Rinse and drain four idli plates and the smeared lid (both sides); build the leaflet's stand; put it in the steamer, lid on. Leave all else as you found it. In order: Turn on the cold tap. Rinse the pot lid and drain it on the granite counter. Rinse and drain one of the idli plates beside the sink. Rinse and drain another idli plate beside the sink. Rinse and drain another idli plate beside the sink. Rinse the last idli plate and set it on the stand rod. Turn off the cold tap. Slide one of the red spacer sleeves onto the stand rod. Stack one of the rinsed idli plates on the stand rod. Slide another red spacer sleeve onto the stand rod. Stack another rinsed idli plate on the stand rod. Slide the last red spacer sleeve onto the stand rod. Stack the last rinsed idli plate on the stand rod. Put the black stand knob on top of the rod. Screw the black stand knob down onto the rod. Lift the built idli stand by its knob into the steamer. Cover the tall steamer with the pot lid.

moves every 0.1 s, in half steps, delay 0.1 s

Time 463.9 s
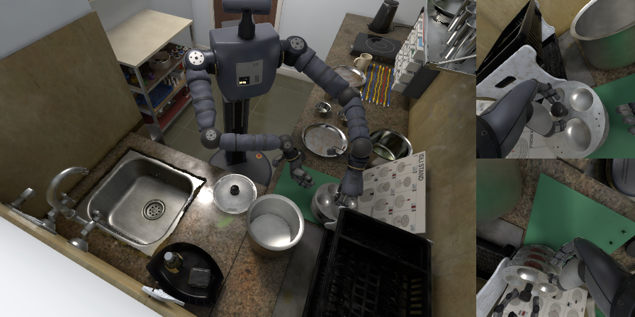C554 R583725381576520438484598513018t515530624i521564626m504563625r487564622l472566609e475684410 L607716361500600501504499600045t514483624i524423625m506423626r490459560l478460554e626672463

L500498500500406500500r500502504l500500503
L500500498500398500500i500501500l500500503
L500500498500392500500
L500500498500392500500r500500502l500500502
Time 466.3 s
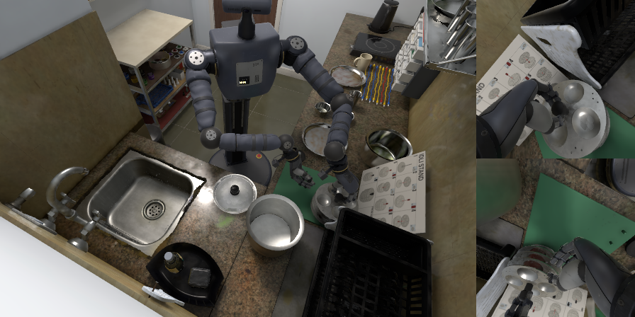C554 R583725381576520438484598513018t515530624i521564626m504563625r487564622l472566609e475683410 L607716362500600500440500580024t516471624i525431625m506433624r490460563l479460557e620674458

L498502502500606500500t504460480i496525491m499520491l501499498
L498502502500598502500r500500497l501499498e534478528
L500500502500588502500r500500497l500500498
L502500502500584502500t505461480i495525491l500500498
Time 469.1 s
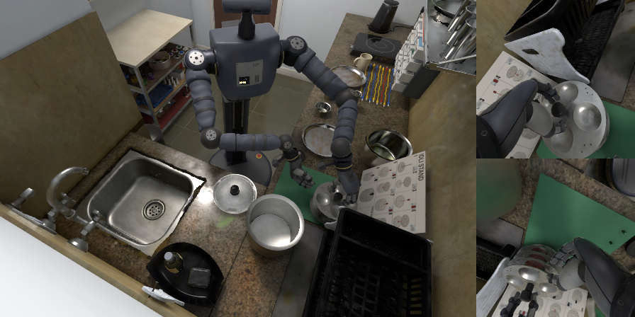C554 R583725381576520438484598513018t515530624i521564626m504563625r487564622l472566609e475684410 L607716362499600500434500575043t515483624i524424625m506424625r490459563l479461558e620673456

L500500498500392498500r500500502
L498500500502408500500
L498500502502448500500
Lr500500501
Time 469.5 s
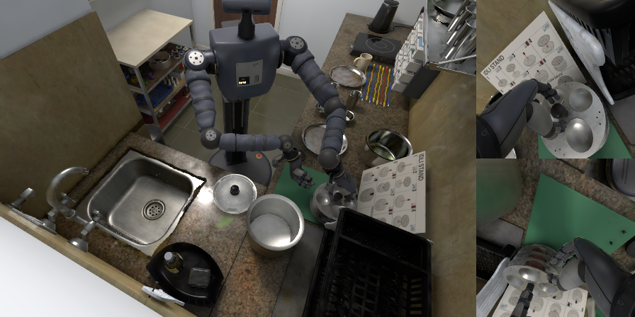C554 R582725380576520438484598513018t515530624i521564626m504563625r487564622l472566609e475684410 L606716362500600500403500522043t515483624i524424625m506424625r490459565l478461559e606672445

hold
hold
hold
Lt500498501i500503500m500503500
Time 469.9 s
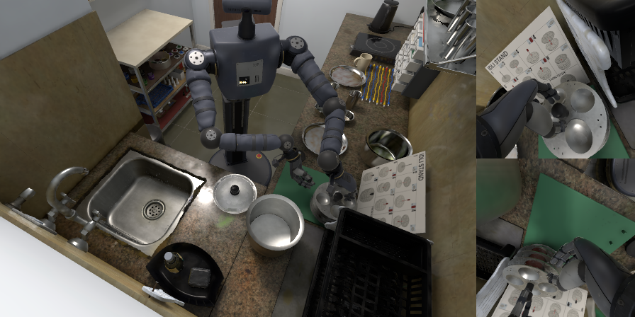C554 R583725381576520438484598513018t515530624i521564626m504563625r487564622l472566609e475684410 L607716362500600500402500522043t515483624i524424625m506424625r490459566l478461559e606672445

Lt500495501i500505500m500505500
Li500505500m500505500
Lt500495500i500505500m500505500
Lt500494500i500505500m500505500
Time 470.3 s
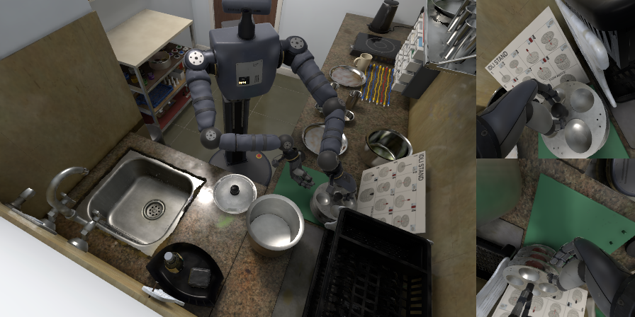C554 R583725381576520438484598513018t515530624i521564626m504563625r487564622l472566609e475684410 L607716362500600500402500522033t515478625i524429625m506430625r490459566l478461559e606672445

Li500505500m500505500
Lt500500499i500505500m500505500
Lt500494498i500503499m500502499
Lt502476493i499510497m500510496r500500498l501499499
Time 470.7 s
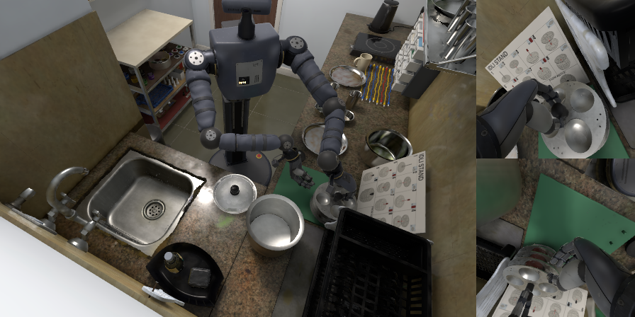C554 R583725380576520438484598513018t515530624i521564626m504563625r487564622l472566609e475684410 L607716362500600500402500522028t515477624i524433626m506433626r490459566l478461559e606672445

Lt504460484i497517494m499517492r500500497l501500497
Lt505454478i497521492m499520490
Li497522492m499521490r500500497l501500497
Lr500500497
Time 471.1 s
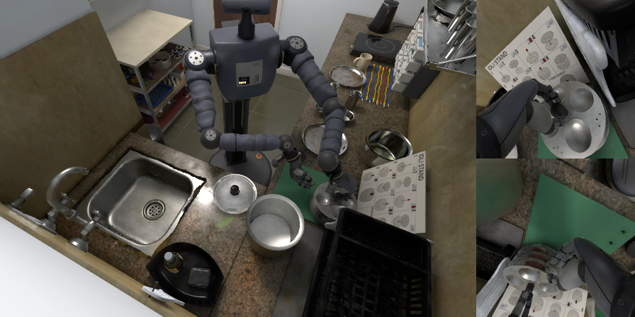C554 R582725380576520438484598513018t515530624i521564626m504563625r487564622l472566609e475684410 L606716362500600500402500522024t515473624i524434625m504434625r490460563l479461556e606672445

Ll500500498
Lr500500497l500500498
L502500500
L502502500500502500500i496523491r499500497l500499498
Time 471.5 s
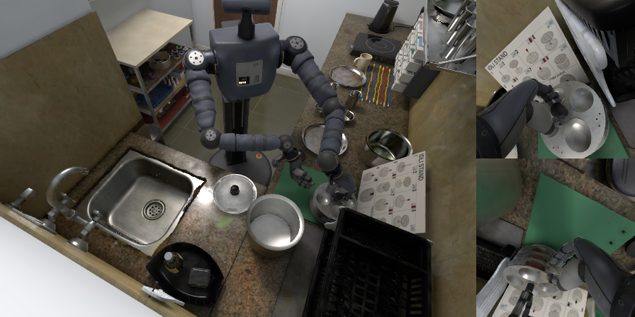C554 R582725380576520438484598513018t515530624i521564626m504563625r487564622l472566609e475684410 L606716362500600500402500522023t515473624i525434625m504434625r491460559l479461554e606672445

L504502500500536500500e536500524
L504502500500580500500
L504502502500604502500m502521490r500499498l500499499
L504502504500610502500
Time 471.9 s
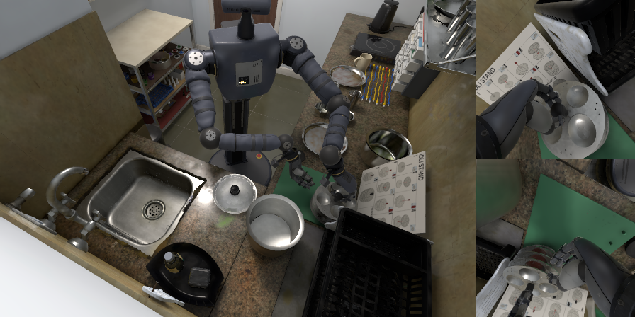C554 R582725381576520438484598513018t515530624i521564626m504563625r487564622l472566609e475684410 L606716362500600500423500564024t515473624i524434625m504434625r490460558l478460552e617673454

L504502502500612500500e565492562
L502502502500612500500e552480548
L502502502500604500500t504457479r500498499l500499499
L502502502498592500500
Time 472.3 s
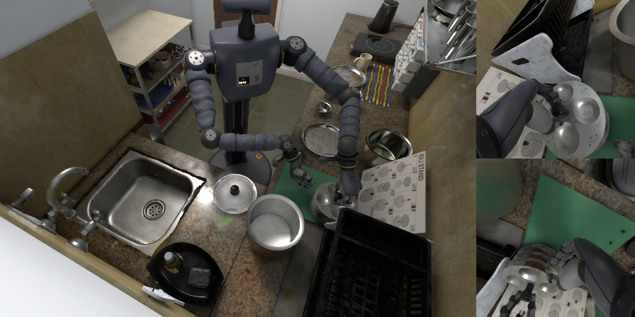C554 R583725380576520438484598513018t515530624i521564626m504563625r487564622l472566609e475683410 L607716362500600501491499600024t516473624i525434625m507434625r490458556l478459551e627670463

L504502502498584500500
L504502502500582500500
L504502500500582500500
L504502500500578502500
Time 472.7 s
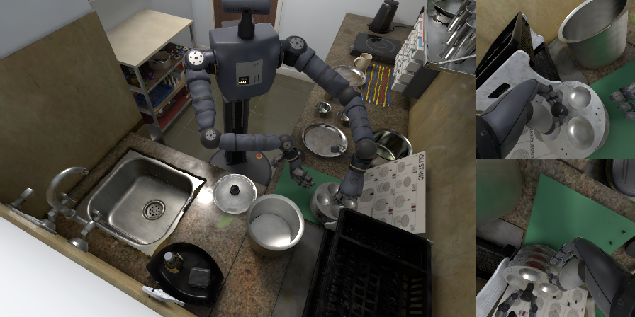C554 R582725380576520438484598513018t515530624i521564626m504563625r487564622l472566609e475684410 L607716362501600500550500587024t516473624i525434625m507434625r490457556l478458551e625670460

L504502500500568502500
L502502500500560500500
L502502498500558500500
L502502500500546500500
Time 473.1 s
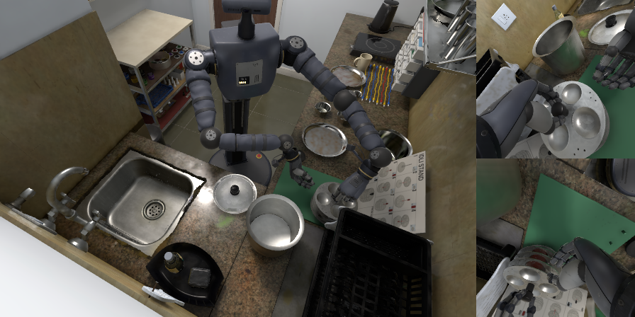C554 R582725381576520438484598513018t515530624i521564626m504563625r487564622l472566609e475684410 L607716362500600500583500556024t516473624i525434625m507434625r490457556l478458551e614666449

L500502500500524500500
L500502500500508500500
hold
hold
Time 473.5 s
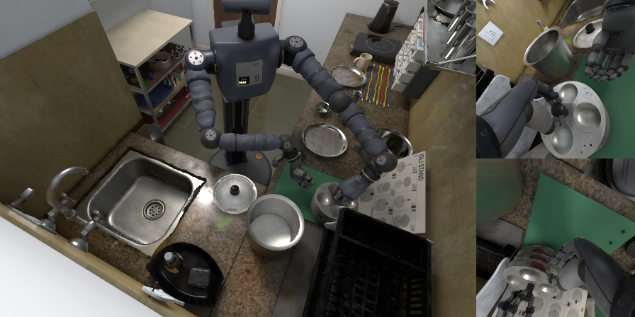C554 R583725381576520438484598513018t515530624i521564626m504563625r487564622l472566609e475684410 L607716362500600500589500546024t516473624i525434625m507434625r490457556l478458551e610663445

L498500500t502474491i497513496m499512495
L494498500500496500500t500497500i500501500m500501500
L496498500500476500500t500501500i500499500m500499500
L496500500500454500500t501502500i500497500m500497500e560526556
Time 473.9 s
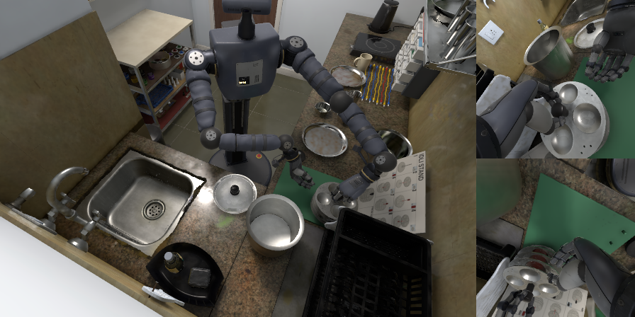C554 R583725380576520438484598513018t515530624i521564626m504563625r487564622l472566609e475684410 L607716362500600500585500553028t515476625i525434625m507433625r490457556l478458551e613666448

L498500500500442500500t501502499i500496500m500496500
L498500502500434500500t501506499i500493500m500493500r500501502l500501501
L498498500498424500500t500508499i500493500m500493500r500502504l500502504
L496500500498418502500t500505500i499495500l501503504e533514542
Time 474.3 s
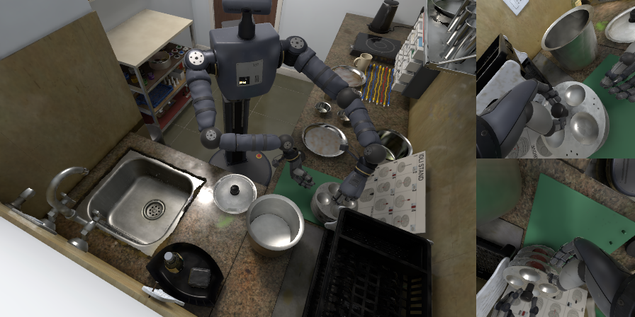C554 R583725380576520438484598513018t515530624i521564626m504563625r487564622l472566609e475684410 L607716362501600500551499586040t516481624i525427625m507426625r490458557l478459552e625669460

L496498500500416502500r500501506l501501505e512528531
L498498500500412502500t500499501e495538512
L500498498500406500500r500501504l500500502
L500500498500402500500r500501503l500500502
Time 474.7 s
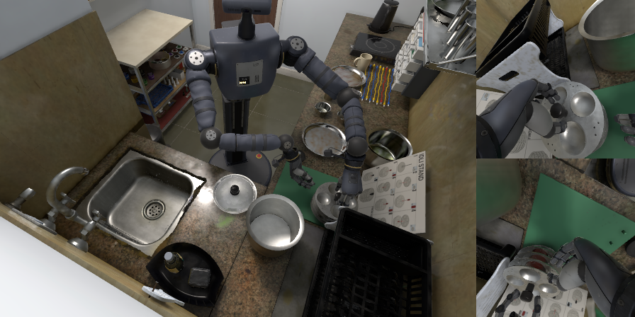C554 R583725381576520438484598513018t515530624i521564626m504563625r487564622l472566609e475684410 L607716362500600500489500599044t516483625i524425625m507424625r490459563l478460557e625675463

L500500498500398500500r500500502
L500500500500396498500r500500502l500500502
L500500500502394498500
L500500500502392500500l501500501
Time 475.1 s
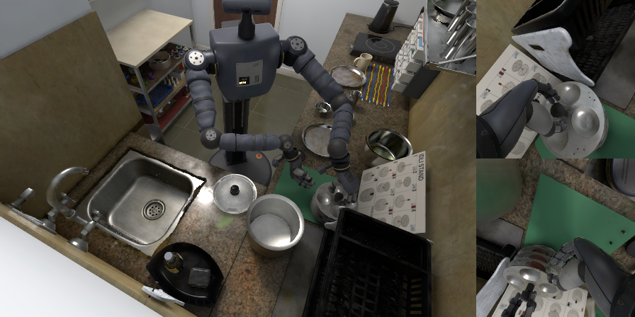C554 R583725381576520438484598513018t515530624i521564626m504563625r487564622l472566609e475684410 L607716362500600499424500565043t516482625i524425625m507424625r490460566l478461559e616677454

L498500500502416500500
L498500502502458498500
L500500502
hold
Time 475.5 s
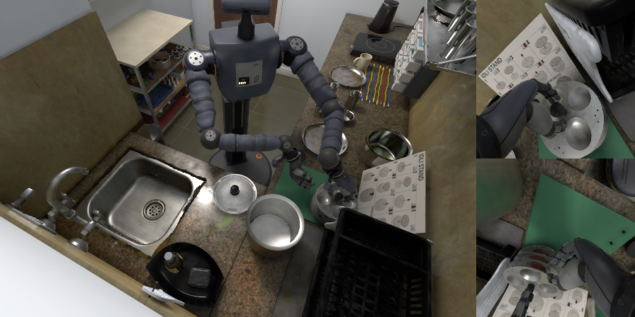C554 R582725380576520438484598513018t515530624i521564626m504563625r487564622l472566609e475684410 L606716362500600499405500532043t516482625i524425625m507424625r490460566l479461559e607677447

hold
hold
L502500500t499495500i500504500m499504500
L504500502t499494500i500505500m499505500
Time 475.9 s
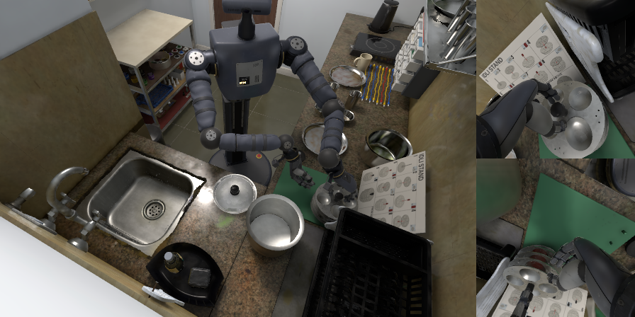C554 R583725380576520438484598513018t515530624i521564626m504563625r487564622l472566609e475684410 L607716362500600500405500532042t515482625i524425625m507425625r490460566l479461559e607676447

Li500505500m500505500
L502500502t500495500i500505500m500505500
Lt500495500i500505500m500505500
Lt500499500i500505500m500505500
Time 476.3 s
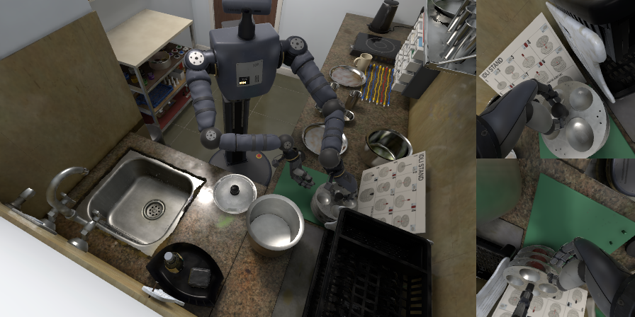C554 R583725381576520438484598513018t515530624i521564626m504563625r487564622l472566609e475684410 L607716362500600500405500532029t515476625i524432625m506431625r490460566l479461559e607676447

L500502500i500502500m500505500
L500504500500506500500t501490498i499504499m500504499
L500504500500542500500t503471490i498512496m500510495r500500498l500500498e538500527
L500502502500582500500t505457481i497519493m499517491r500500497
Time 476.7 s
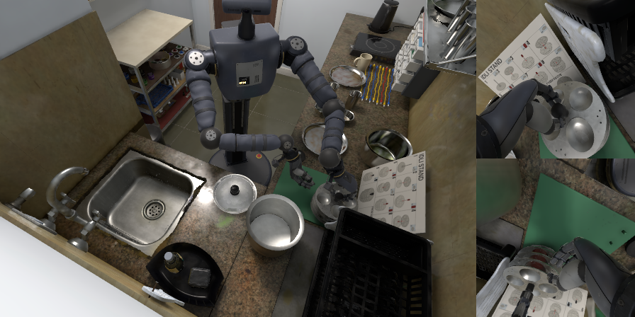C554 R582725380576520438484598513018t515530624i521564626m504563625r487564622l472566609e475684410 L607716362500600500410500543026t515475625i523434625m506434625r490460566l479461559e610677450

L502502502500602502500t506454477i497522491m499520490l500500497
L504502502500606502500t505456478r500500497
L504502502500606500500r500500497l501499498
L504502502500604500500i498523492r500500497l501499498e541484537
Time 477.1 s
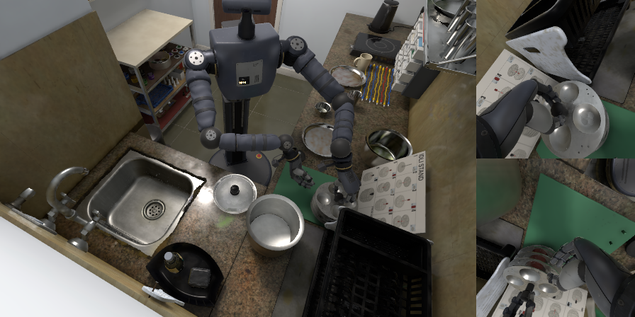C554 R583725381576520438484598513018t515530624i521564626m504563625r487564622l472566609e475684410 L607716362500600501464499593024t517473624i523433625m505434625r490460562l479460556e623677462

L504502502500596500500t503457479r500500497l500499498e530476522
L504502500498590500500
L504500500498586500500r500500497l500500498
L504500500500586500500
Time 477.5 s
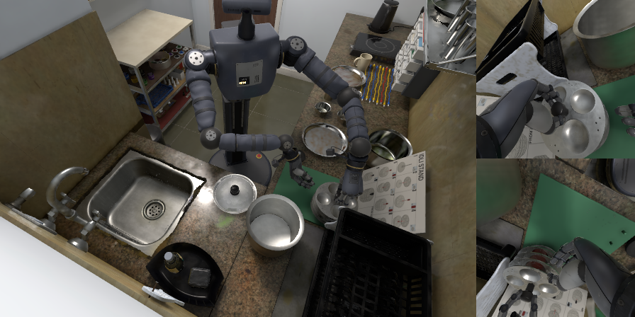C554 R582725381576520438484598513018t515530624i521564626m504563625r487564622l472566609e475684410 L608716362500600500530500595024t516472624i526434625m506434625r491460559l479459554e626673463

L504502500500584500500i495523491r499499498l500499498
L504502500500574500500
L504500500500562500500
L506500498500556500500r500499499l500500499
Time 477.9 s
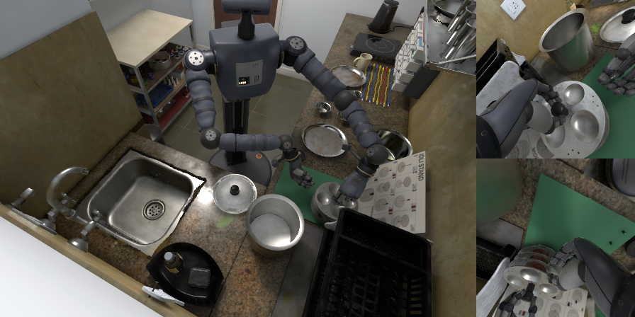C554 R582725381576520438484598513018t515530624i521564626m504563625r487564622l472566609e475684410 L608716362500600500575500567024t516472624i525433625m506434625r490459557l478458552e618670453

L504500498500552500500
L500500500500534500500
Lt502457479r500498499
hold
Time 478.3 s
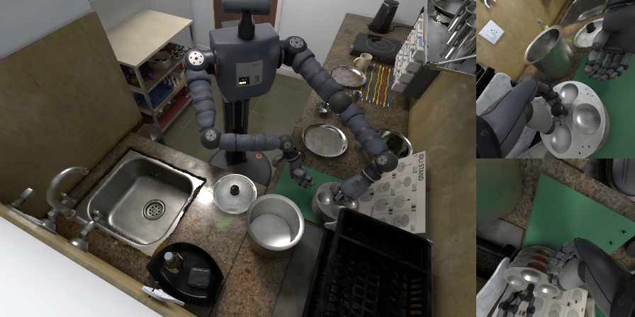C554 R583725380576520438484598513018t515530624i521564626m504563625r487564622l472566609e475684410 L608716362500600500588500547024t516473624i524434625m506434625r490458556l478459551e610664445

hold
L496500500t501475491i498513496m500512495
L494498498500496500500t501498500i500501500m500502500r500501500
L494498498500476500500t501501500i500498500m500499500
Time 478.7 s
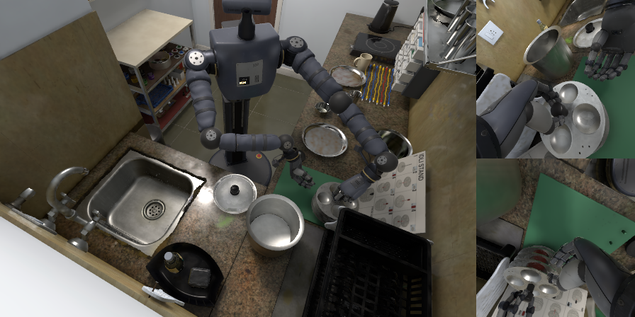C554 R583725380576520438484598513018t515530624i521564626m504563625r487564622l472566609e475684410 L608716362500600500588500548025t515474624i524434625m506434625r490457556l478459551e610665445

L496498500500454500500t501501500i500497500m500497500
L498498502500444500500t501501499i500495500m500496500e558528560
L498500502500436500500t501506499i500493500m500493500r500501502l500501501
L496500500500424500500t501508499i500494500m500493500r500501506l500501504
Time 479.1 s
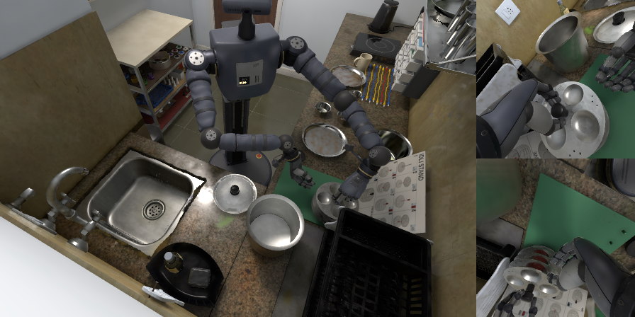C554 R583725381576520438484598513018t515530624i521564626m504563625r487564622l472566609e475684410 L608716362501600501563499577034t516478624i525429625m506429625r490458556l478459551e621671457

L496500500498416502500t500506500i499496500r500501505l500501503e527532546
L498498500498410502500t500501500l501501505e504548532
L500500500500404500500m501499500r500500502
L500500498500400500500r500500502l500500503
